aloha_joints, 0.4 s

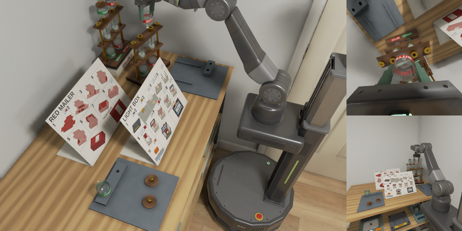R joints 7 49 29 -2 95 19, 733 -152 381, 12 -5 -99, 43 90 0, 54. Torso joints 534. Base. Camera 162 1042 1165, 22 -61 -76, -94 -34 0
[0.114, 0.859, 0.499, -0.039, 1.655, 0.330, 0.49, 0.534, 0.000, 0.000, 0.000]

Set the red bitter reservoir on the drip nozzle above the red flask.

[0.198, 0.975, 0.328, -0.040, 1.704, 0.256, 0.40, 0.534, 0.000, 0.000, 0.000]
